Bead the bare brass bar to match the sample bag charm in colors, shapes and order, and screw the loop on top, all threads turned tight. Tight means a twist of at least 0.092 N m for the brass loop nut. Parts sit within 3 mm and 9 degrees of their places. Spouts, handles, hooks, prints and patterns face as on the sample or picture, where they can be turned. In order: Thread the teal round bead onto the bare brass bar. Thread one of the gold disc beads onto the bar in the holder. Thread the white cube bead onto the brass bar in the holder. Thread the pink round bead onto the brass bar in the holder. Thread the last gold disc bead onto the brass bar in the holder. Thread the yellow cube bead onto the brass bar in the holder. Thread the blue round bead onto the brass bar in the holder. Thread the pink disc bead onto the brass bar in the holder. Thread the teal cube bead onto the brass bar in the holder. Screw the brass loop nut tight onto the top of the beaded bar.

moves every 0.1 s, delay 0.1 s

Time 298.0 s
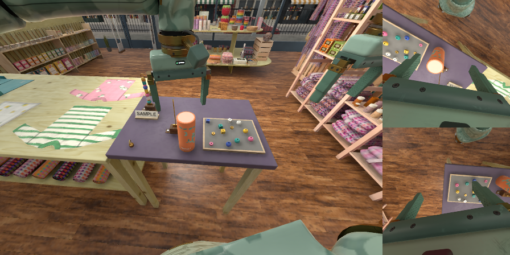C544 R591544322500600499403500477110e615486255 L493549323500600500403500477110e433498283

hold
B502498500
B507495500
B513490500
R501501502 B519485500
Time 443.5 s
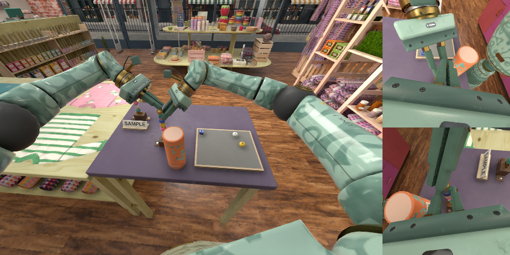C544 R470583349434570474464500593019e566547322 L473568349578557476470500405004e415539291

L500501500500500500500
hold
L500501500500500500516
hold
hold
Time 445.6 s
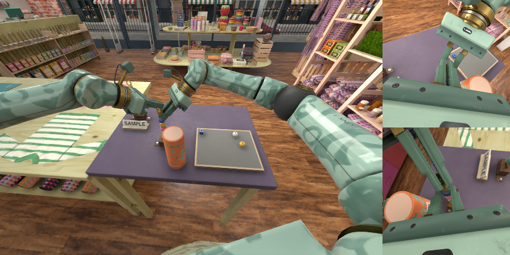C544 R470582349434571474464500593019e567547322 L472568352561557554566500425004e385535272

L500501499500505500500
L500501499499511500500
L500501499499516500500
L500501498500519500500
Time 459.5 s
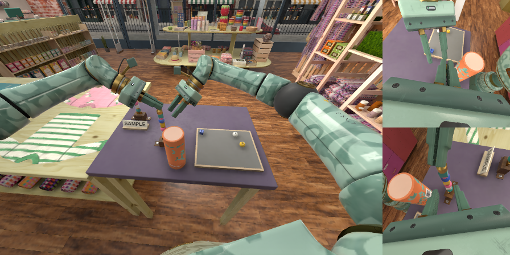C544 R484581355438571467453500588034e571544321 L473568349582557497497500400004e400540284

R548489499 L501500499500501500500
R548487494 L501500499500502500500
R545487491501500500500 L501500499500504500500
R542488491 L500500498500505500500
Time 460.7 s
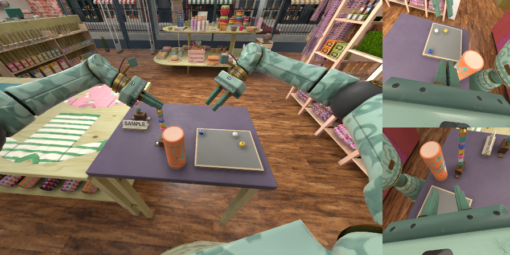C544 R517572352437571467453500588034e596540313 L473568349581558493491501400007e403539285

hold
hold
L492496499
L478491501
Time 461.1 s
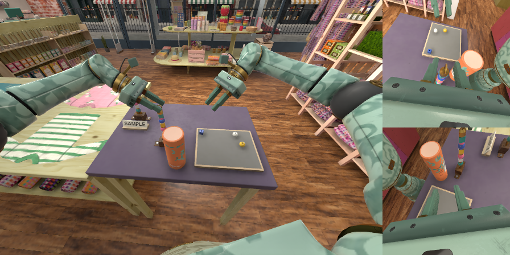C544 R517572352437571467453500588034e596540313 L473568349581558492489500401034e403539285

L465486497500500500506
L457483486
L456484474499500500504
L459486464
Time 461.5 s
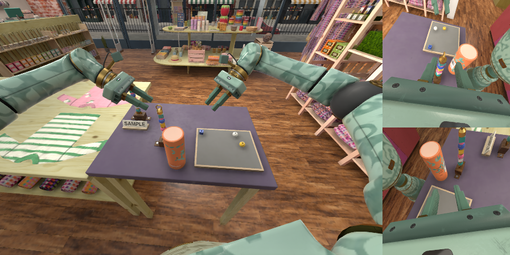C544 R517572352437571467453500588034e596540313 L458563346581558492490500401044e393536278

L462487458500500500504
L464488457
L467490461e470493462
L473491467
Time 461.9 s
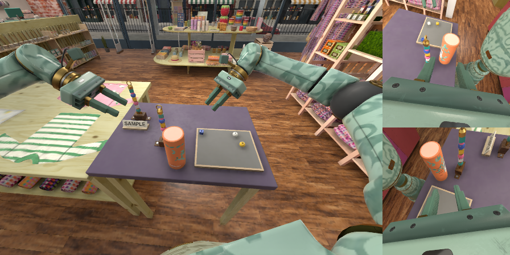C544 R517572352437571467453500588034e596540313 L442558330581558493491501400048e377534262

L483494478
L493497490
L499499497499501500503
hold
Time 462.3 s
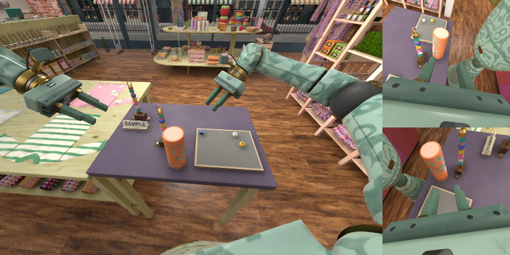C544 R517573352437571467453500588034e596540313 L436556322581558492490500400048e373534257

hold
hold
hold
hold
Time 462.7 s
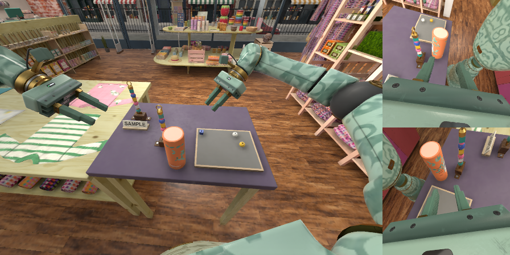C544 R517573352437571467453500588034e596540313 L436556322581558491490500401051e374534257

hold
hold
hold
hold
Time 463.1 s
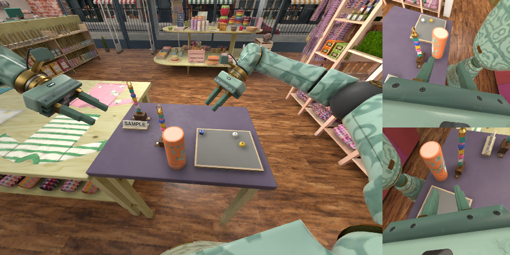C544 R517573352437571467453500588034e596540313 L436556322581558491490500401051e374534257

hold
hold
hold
hold
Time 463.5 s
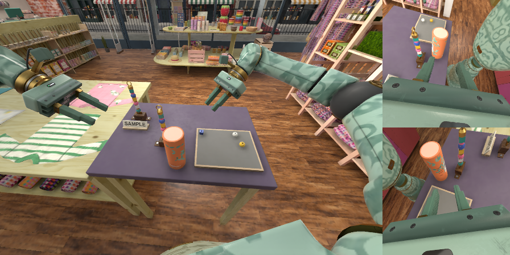C544 R517573352437571467453500588034e596540313 L436556322581558491490500401051e374534257

done
